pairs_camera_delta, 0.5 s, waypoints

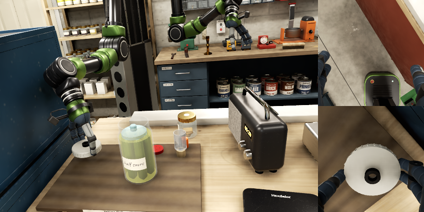R -228 123 790, 10 92 38, -64 -24 73, 81, tips 0 -48 145, 12 50 147, -12 50 146. L 395 -298 1210, 37 92 9, -69 34 -63, 126, tips 0 75 145, 12 -74 147, -12 -74 147. Base. Camera 1367, -10 -92 -39

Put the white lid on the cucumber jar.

R: position x=+32 y=-105 z=-69 rotation rx=-1.3 ry=-15.9 rz=-6.8 grip=-15 thumb thumb_x=+0 thumb_y=+35 thumb_z=-7 index index_x=+0 index_y=-29 index_z=-3 middle middle_x=+0 middle_y=-31 middle_z=-3 | L: position x=+0 y=+0 z=+0 | base forward=+0 left=+0 turn_left=+0.0
